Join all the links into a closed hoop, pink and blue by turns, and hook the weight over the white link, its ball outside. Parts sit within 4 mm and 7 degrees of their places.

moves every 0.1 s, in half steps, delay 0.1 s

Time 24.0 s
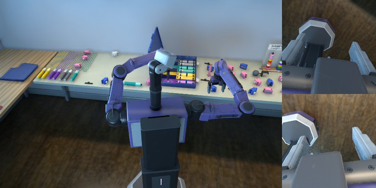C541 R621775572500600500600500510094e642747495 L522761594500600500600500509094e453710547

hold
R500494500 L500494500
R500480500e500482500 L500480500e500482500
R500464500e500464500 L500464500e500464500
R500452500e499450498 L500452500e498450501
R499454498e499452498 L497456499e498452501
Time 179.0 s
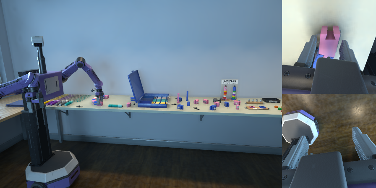C513 R314600573500600500479500402094e235573576 L376652791500600500461500408049e343531751

L501500502e487464585
Le485468586
Le484474582
Le484480578
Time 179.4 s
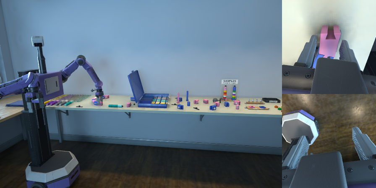C513 R314600573500600500479500402094e235573576 L375652791500600500461500408049e341525765

Le483486574
Le484490571
Le483494570
Le482496568
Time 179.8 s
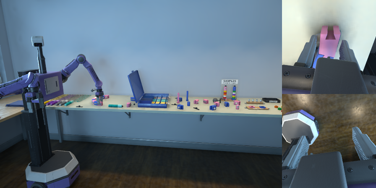C513 R314600573500600500479500402094e235572576 L376652791500600500461500408049e338523777

Le481500566
Le480504567
Le478508567
L501494502e474506564
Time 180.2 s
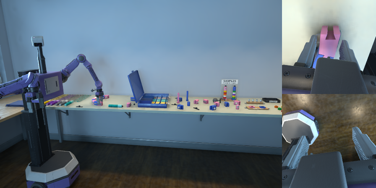C513 R314600573500600500479500402094e235573576 L376652791500600500461500408049e335524788

L500468500e467490546
L503444492500492500500
L512434456500468500500
L523442417500442500500
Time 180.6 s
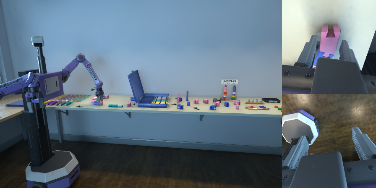C513 R314600573500600500479500402094e235572576 L376646791500600500463500407049e329520792

L534462381500418500500
L540480359500404500500
L542492349500396500500
L541498345498392501500e523514365
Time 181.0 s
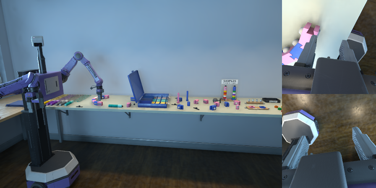C513 R314600573500600500479500402094e235572576 L381640772500600501507501400049e333517771

L541498347497394499500e516520375
L538498355497400499500e510526386
L533498374497414499500
L527500401497432499500
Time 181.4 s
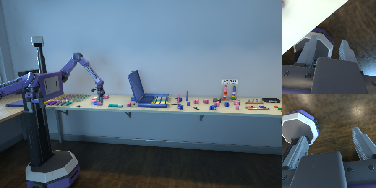C513 R314600573500600500479500402094e235573576 L388639748500600501562501421049e335521751

L516500439498458501500
hold
hold
hold
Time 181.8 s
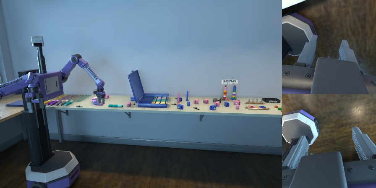C513 R314600573500600500479500402094e235573576 L391639738500600500579501439049e335523745

hold
hold
B502500500
B506500500
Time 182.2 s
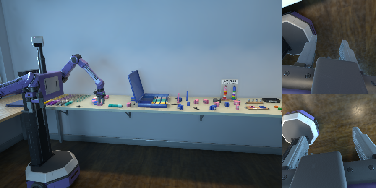C513 R314600573500600500479500402094e235573576 L391639738500600500579500439049e335523745

B513500500
B519500501
B526500501
B532500502
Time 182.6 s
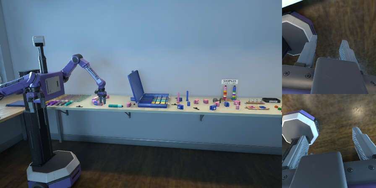C513 R320600572500600500479500402094e242573575 L397639737500600500579500439049e342523744

B538500502
B544500502
B549500502
B554500502
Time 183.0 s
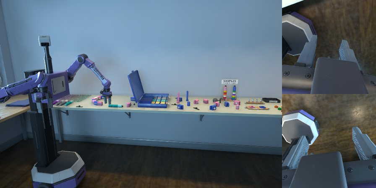C513 R337600568500600500479500402094e260573571 L413639734500600500579500439049e359523741

B558500503
B562500503
B566500503
B569500503
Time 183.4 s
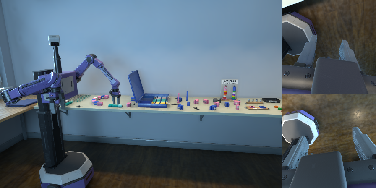C513 R362600564500600500480500402094e287573565 L437639730500600500580500439049e385523736

B572500503
B573500503
B575500503
B575501504
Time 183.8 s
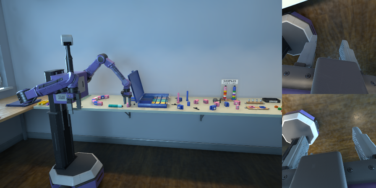C513 R393600558500600500481500402094e318573559 L467639725500600500580500440049e414523730

B576501504
B575500502
B575500500
B573500502
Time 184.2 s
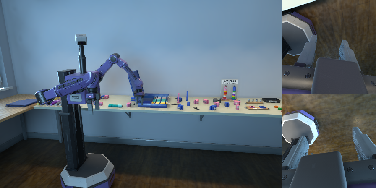C513 R426600553500600500482500402094e351573553 L498640720500600500581500441049e445523725

B571500504
B568500503
B565500503
B561500503
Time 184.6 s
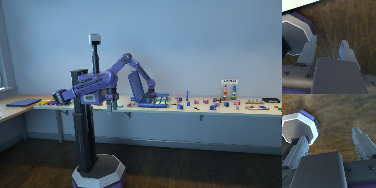C513 R457600548500600500482500402094e380573548 L527639716499600500581500441049e474523721

B557500503
B553500503
B548500502
B542500502
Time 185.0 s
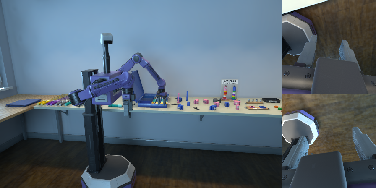C513 R481600544500600500483500401094e404573544 L550639713499600500582500442049e496523717

B536500501
B531500501
B525500501
B518500501
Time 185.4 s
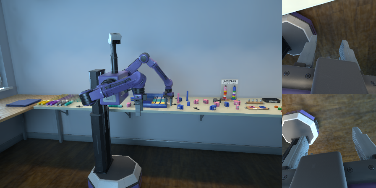C513 R496600542500600500484500401094e418573542 L565639711499600500582500442049e509523716

B511500501
hold
hold
hold
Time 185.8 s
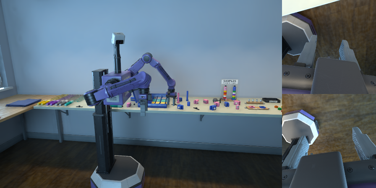C513 R500600542500600500484500401094e421573541 L569640710499600500582500443049e512523715

hold
hold
L518500517500480500500
L534500536500456500500
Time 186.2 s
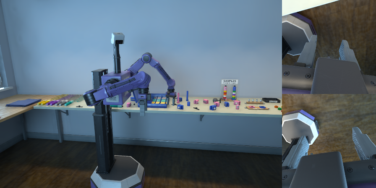C513 R500600542500600500484500401094e420573541 L568639710500600500582500443049e512523715

L555500562500428500500
L570502577500408500500
L581500588500396500500
L587500592500390500500
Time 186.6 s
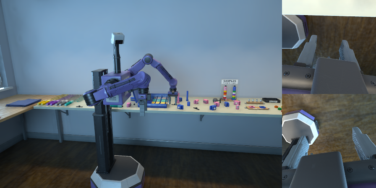C513 R500600542500600500484500401094e420573541 L577639720499600500598501480049e517529717

L587500592502390499500
L582500590502394499500
L570500577502408499500
L558500563501426497500
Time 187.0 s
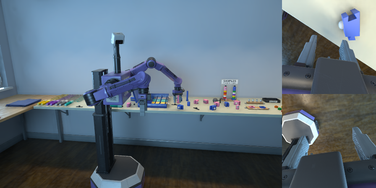C513 R500600542500600500484500401094e420573541 L591639735499600500591501541049e524539722

L536500540501452497500
hold
hold
hold
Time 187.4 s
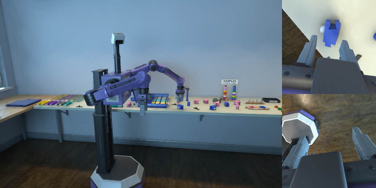C513 R500600542500600500484500401094e420573541 L597639741500600500577500564049e527543724

hold
hold
L503526501
L505552502
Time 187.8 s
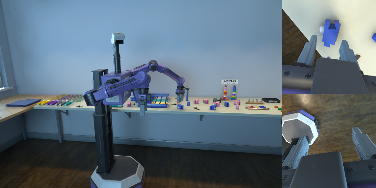C513 R500600542500600500484500401094e420573541 L597640741500600500577500564049e527543724

L505570502
L503570503
L501548502
L500526500
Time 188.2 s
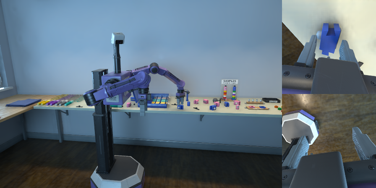C513 R500600542500600500484500401094e420573541 L598651742500600500577500564049e530550725

hold
hold
hold
L500500500500500500460
L498500501500500500460
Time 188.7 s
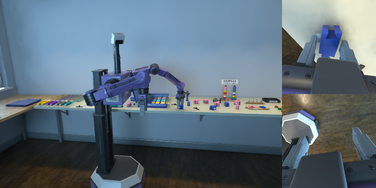C513 R500600542500600500484500401094e420573541 L598652742500600500577500564049e530551725

L498498501500500500460
L500500500500500500490
L500494500500500500490
L500470500500500500490
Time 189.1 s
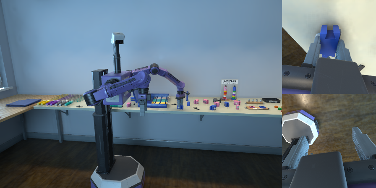C513 R500600542500600500484500401094e420573541 L598652742500600500577500564034e530551725

L498440496500504500500
L492414475500518500500
L481404447500536500500
L468422410500558500500
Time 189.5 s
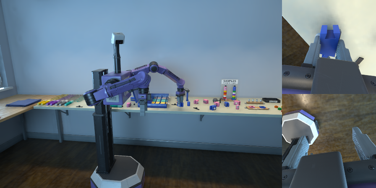C513 R500600542500600500484500401094e420573541 L597640739500600500582500557034e526542723

L460446385501576502500
L459472383501576502500
L466484401499564503500
L477492438498542501500
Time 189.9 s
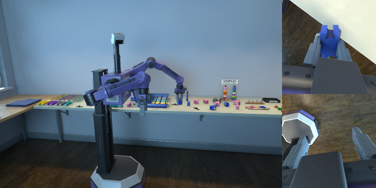C513 R500600542500600500484500401094e420573541 L591633721500600501598500520034e520534715

hold
hold
L499500498
hold
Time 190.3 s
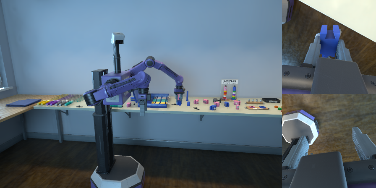C513 R500600542500600500484500401094e420573541 L589633717500600500599500511034e519532714

hold
B498500500
B493500500
B486500500
B478500500
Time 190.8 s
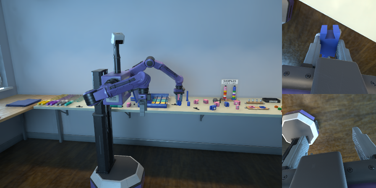C513 R499601542500600500484500401094e418573542 L588633717500600500599500511034e516532714

B470500499
B463500499
B457500498
B451500498
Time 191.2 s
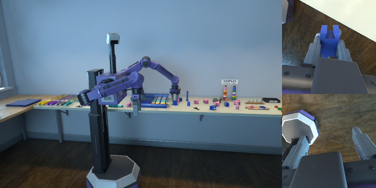C513 R485600544500600500484500401094e403573544 L575633719500600500599500511034e502532717

B445500498
B440500499
B436500499
B432500498
